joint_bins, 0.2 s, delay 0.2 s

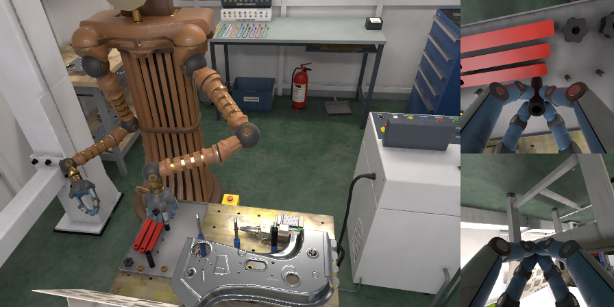R joints 12 -22 20 112 61 -79 -116, 467 -280 -6, 58 58 -58, -7 74 67, 6, tips 0 -14 178, 11 -2 179, 1 11 178, -11 -1 179. L joints 47 68 -109 113 62 -82 102, 555 138 83, 0 0 -100, -86 -51 0, 19, tips 0 18 179, 19 0 179, 0 -21 179, -20 0 179. Torso joints 242. Base. Camera 1513 615 1233, -78 -12 -62, -12 99 -5

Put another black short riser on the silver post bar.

128 128 128 128 128 128 128 0 128 128 128 128 128 128 128 128 128 128 128 128 128 131 134 133 133 123 130 4 128 128 128 128 128 128 128 128 128 128 128 128 128 128 128 128
